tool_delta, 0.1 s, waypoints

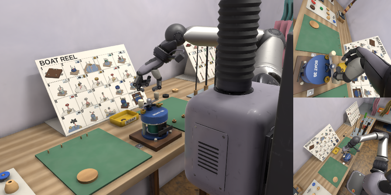R -9 271 780, 1 100 0, -100 1 -4, 13, tips 15 21 91, 14 58 92, 5 36 63, -8 34 56. Base. Camera 429, -2 35 94, 100 5 0

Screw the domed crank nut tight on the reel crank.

R499501509499499484499t499501499i500500500m500500500r500500500 B500500500
